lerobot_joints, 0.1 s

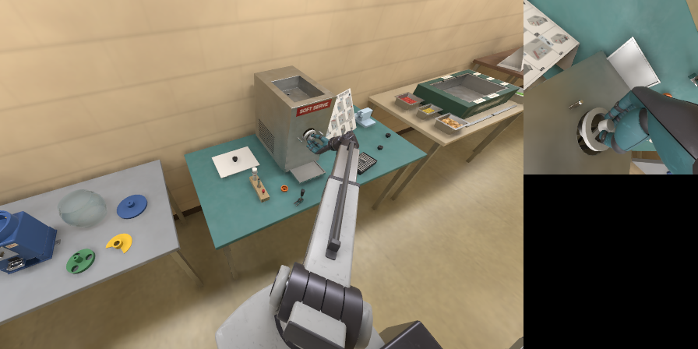R joints 49 81 206 53 -62 100, 689 -486 266, 98 21 0, 0 0 -100, 16, tips 15 32 123, 21 65 123, 4 61 124, -12 54 120, -28 68 108. Torso joints 704. Base. Head -26 48. Camera 24 135 962, 60 -29 -75, -43 -90 0
{"j1.pos": 49.3, "j2.pos": 81.1, "j3.pos": 205.8, "j4.pos": 52.8, "j5.pos": -62.3, "j6.pos": 100.4, "grip.pos": 17, "thumb_x.pos": 15.2, "thumb_y.pos": 31.8, "thumb_z.pos": 122.9, "index_x.pos": 21.2, "index_y.pos": 65.0, "index_z.pos": 123.1, "middle_x.pos": 3.9, "middle_y.pos": 60.8, "middle_z.pos": 123.8, "ring_x.pos": -12.3, "ring_y.pos": 54.5, "ring_z.pos": 119.5, "little_x.pos": -27.6, "little_y.pos": 68.0, "little_z.pos": 107.9, "t1.pos": 703.8, "forward.pos": 0.0, "left.pos": 0.0, "turn_left.pos": 0.0, "pan.pos": -25.8, "tilt.pos": 48.4}

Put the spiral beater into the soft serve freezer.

{"j1.pos": 49.3, "j2.pos": 81.1, "j3.pos": 205.9, "j4.pos": 52.8, "j5.pos": -62.3, "j6.pos": 100.4, "grip.pos": 0, "thumb_x.pos": 15.8, "thumb_y.pos": 43.2, "thumb_z.pos": 118.4, "index_x.pos": 20.7, "index_y.pos": 56.5, "index_z.pos": 121.6, "middle_x.pos": 3.9, "middle_y.pos": 55.1, "middle_z.pos": 121.2, "ring_x.pos": -12.8, "ring_y.pos": 55.5, "ring_z.pos": 119.5, "little_x.pos": -27.6, "little_y.pos": 61.2, "little_z.pos": 107.9, "t1.pos": 703.8, "forward.pos": -0.1, "left.pos": 0.1, "turn_left.pos": 0.0, "pan.pos": -25.8, "tilt.pos": 48.4}
